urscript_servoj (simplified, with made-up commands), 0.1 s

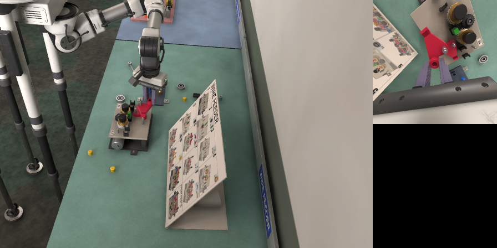R joints -30 106 81 118 72 91 20, 594 -218 146, 1 1 -100, -94 34 0, 19. Torso joints 569. Base. Camera 712 -1241 1016, 1 72 -69, 100 4 7
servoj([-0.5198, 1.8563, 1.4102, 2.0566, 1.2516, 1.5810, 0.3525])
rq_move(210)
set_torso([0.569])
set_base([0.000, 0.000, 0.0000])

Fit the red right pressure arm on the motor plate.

servoj([-0.4378, 1.8570, 1.4300, 2.0614, 1.2597, 1.5593, 0.3148])
rq_move(228)
